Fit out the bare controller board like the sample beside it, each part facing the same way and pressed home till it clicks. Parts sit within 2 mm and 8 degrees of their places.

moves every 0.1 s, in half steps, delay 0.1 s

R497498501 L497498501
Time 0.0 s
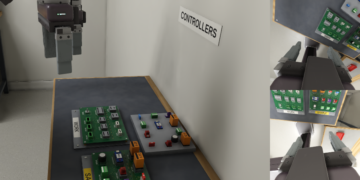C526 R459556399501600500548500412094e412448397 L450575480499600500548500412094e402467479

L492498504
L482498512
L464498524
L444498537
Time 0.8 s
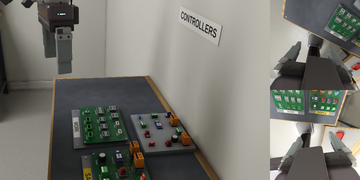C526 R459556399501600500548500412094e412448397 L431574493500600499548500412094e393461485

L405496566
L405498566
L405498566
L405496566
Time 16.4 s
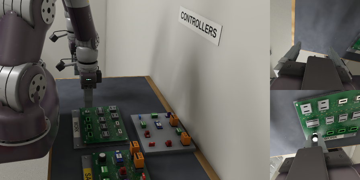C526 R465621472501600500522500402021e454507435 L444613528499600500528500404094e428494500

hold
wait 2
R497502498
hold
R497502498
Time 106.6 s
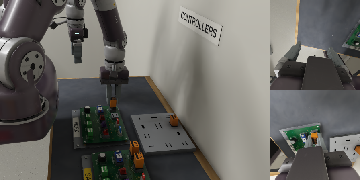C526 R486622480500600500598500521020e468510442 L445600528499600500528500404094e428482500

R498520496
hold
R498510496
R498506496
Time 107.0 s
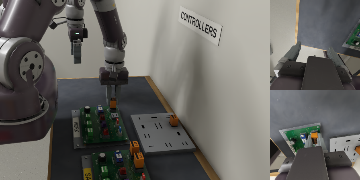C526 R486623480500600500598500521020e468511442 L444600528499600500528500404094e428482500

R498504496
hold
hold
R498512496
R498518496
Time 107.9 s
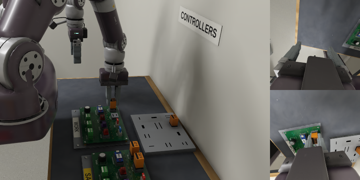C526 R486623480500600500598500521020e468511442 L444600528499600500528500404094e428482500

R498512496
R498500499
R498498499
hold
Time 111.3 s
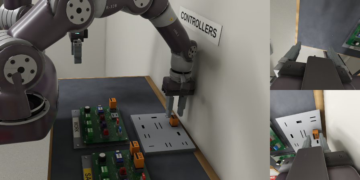C526 R540620461500600500598500521031e496520428 L445600528499600500528500404094e428482500

hold
R503506499
R504516501
R503522499
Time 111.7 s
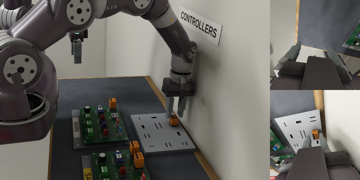C526 R540621461500600500598500521031e497521428 L445600528499600500528500404094e428482500

R501522498
R497516498
R497510498
R498504499
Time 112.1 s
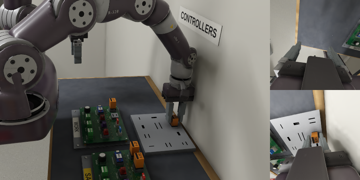C526 R540626461500600500598500521031e498524428 L445600528499600500528500404094e428482500

hold
hold
R499498497500500500469
hold
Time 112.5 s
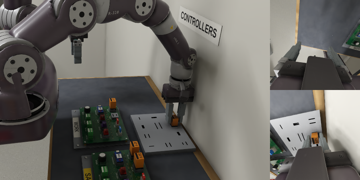C526 R540626461500600500598500521030e498525429 L445600528499600500528500404094e428482500

hold
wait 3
R498488499
R496478499
R481470499
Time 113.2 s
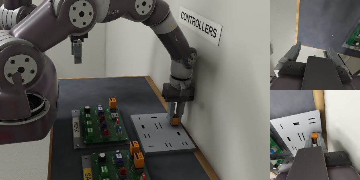C526 R540625461500600500598500521020e498524428 L445600528499600500528500404094e428482500

R461470500
R433474506
R407482510
R394490511
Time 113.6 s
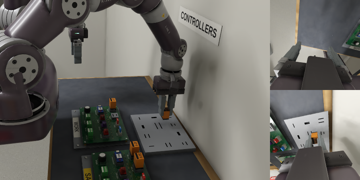C526 R530619462500600500598500521020e492516429 L445600528499600500528500404094e428482500

R388494512
R388498512
R391500511
R401502508
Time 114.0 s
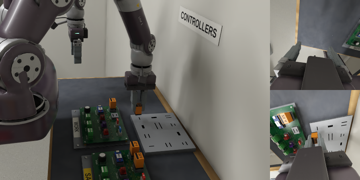C526 R506619465500600500598500521020e480508431 L445600528499600500528500404094e428482500

R416504506
R439506505
R463506501
R483504500
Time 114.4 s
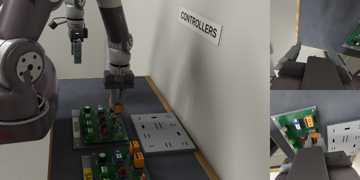C526 R490620467500600500598500521020e471505434 L444600528499600500528500404094e428482500

hold
hold
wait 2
R499500497
R499502497
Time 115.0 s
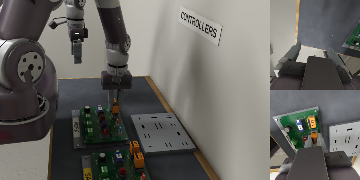C526 R489621467499600500598501521020e470505435 L445600528499600500528500404094e428482500

R499508497501498498500
R499512497
R498516496e507508512 Le498500499
R498520496
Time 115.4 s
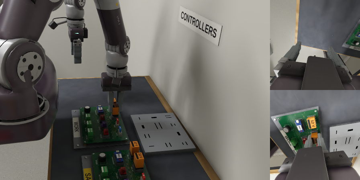C526 R489622467500600500598500521020e470506436 L444600528499600500528500404094e428482500

R498520496
hold
R498512496
R498506496
R498504496
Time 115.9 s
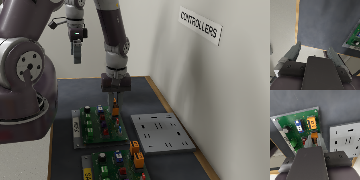C526 R489623467501600500598499521020e470506436 L444600528499600500528500404094e428482500

hold
hold
R498512496
R498518496
R498524496
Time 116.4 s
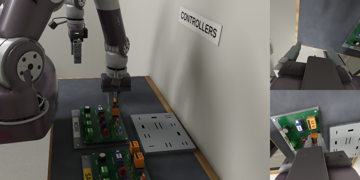C526 R489623467501600500598499521020e470506436 L444600528499600500528500404094e428482500

R496530495
hold
R496522495
R498512496
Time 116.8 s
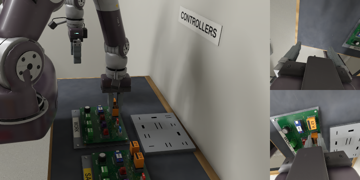C526 R489623467501600500598499521020e471506437 L444600528499600500528500404094e428482500

R498500496
R498496496
hold
hold
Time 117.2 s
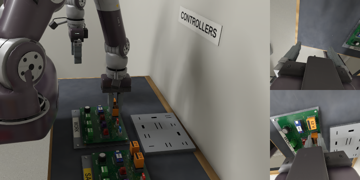C526 R489623467501600500598499521020e470506436 L445600528499600499528500404094e427482500

R498496496499500502511
hold
hold
hold
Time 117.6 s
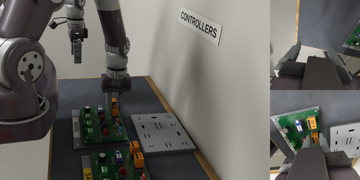C526 R489623467500600500598500521031e471506436 L445600528499600500528500404094e427482500

R500498500
R500492500
R498480499
R499462497
R498446496
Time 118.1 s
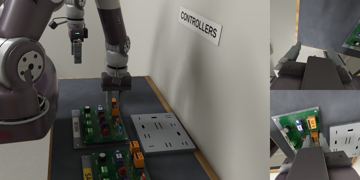C526 R489621467500600500598500521031e470505436 L445600528499600500528500404094e428482500

R493432488
R486426478
R483434472
R481448468500500500540
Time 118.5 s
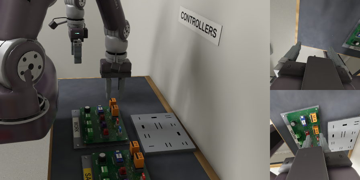C526 R488607465500600500598500521031e466495429 L445600528499600500528500404094e428482500

R485466473500500500540
R491480482499500502540
R495492489499500502530
R498498496
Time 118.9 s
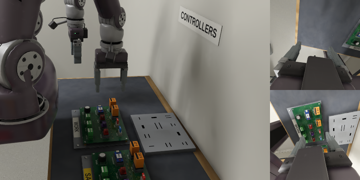C526 R484599460500600500598500521087e462488422 L444600528499600500528500404094e428482500

hold
hold
hold
hold
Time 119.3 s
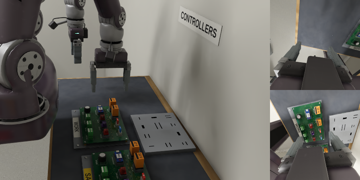C526 R484599460500600500598500521094e462488422 L445600528499600500528500404094e428482500

hold
hold
hold
hold
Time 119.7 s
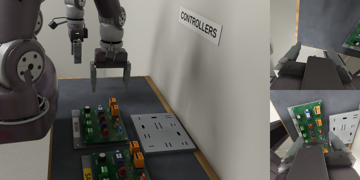C526 R484599460500600500598500521094e462488422 L445600528499600500528500404094e428482500

done
